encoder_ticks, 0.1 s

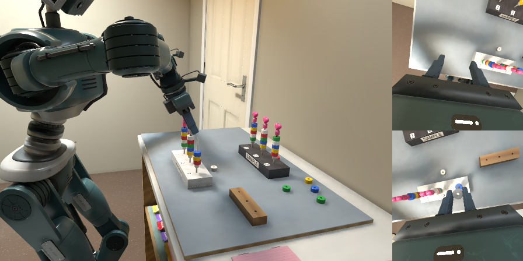R joints 105 37 -103 125 -108 73 79, 430 -84 198, 41 10 -90, 22 -97 0, 23. L joints 107 60 -93 137 -96 91 89, 374 218 244, 34 7 -94, 22 -97 0, 60. Torso joints 421. Base. Camera 367 -906 460, 8 95 -31, 100 -8 2
3239,2465,872,3465,821,2881,2946,23,3266,2735,986,3602,954,3086,3056,60,421,0,0,2048

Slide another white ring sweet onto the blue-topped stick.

3235,2462,870,3467,816,2881,2952,19,3265,2863,995,3624,957,3092,2952,60,421,0,0,2048
